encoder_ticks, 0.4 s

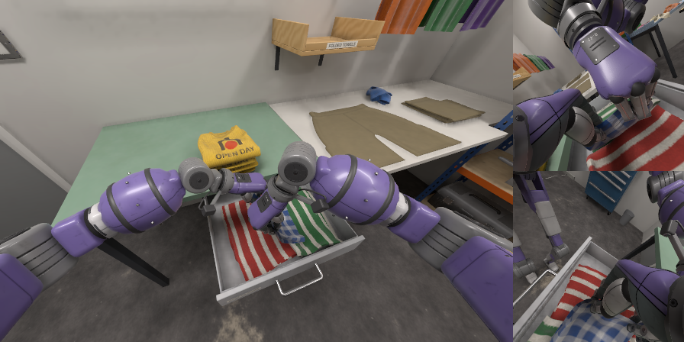R joints 81 31 -62 112 73 -90 -38, 403 -43 811, 9 -28 -96, -29 91 -29, 0, tips 15 35 125, 21 49 125, 3 49 125, -13 47 122. L joints 77 38 -62 104 76 -44 -23, 491 -14 810, 9 -27 -96, -30 91 -29, 0, tips 15 -38 125, 21 -52 126, 5 -52 125, -12 -47 122. Torso joints 367. Base. Head 0 45. Camera 186 0 1249, 71 0 -71, 0 -100 0
2973,2401,1348,3324,2877,1020,1619,0,15,35,125,21,49,125,3,49,125,-13,47,122,2922,2478,1342,3228,2908,1544,1782,0,15,-38,125,21,-52,126,5,-52,125,-12,-47,122,367,0,0,2048,2047,2559

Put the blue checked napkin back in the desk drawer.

2950,2362,1317,3307,2830,1045,1634,0,20,73,106,19,28,115,5,38,119,-13,47,122,2881,2519,1346,3229,2943,1573,1717,0,20,-74,106,19,-31,116,5,-41,120,-12,-48,122,367,0,0,2048,2047,2559
